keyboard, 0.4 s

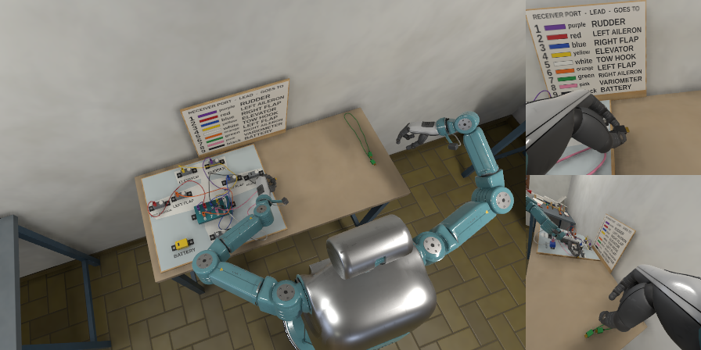R 525 1114 658, -28 95 -14, -85 -18 50, 15, tips 15 26 124, 15 68 126, 7 44 74. L 16 1313 596, 41 74 53, 55 27 -79, 4, tips 17 -33 124, 16 -60 126, 7 -44 65. Base. Camera 1356, -2 90 43, 100 2 0

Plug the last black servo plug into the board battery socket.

L> a9 r47 k2 j2 x4
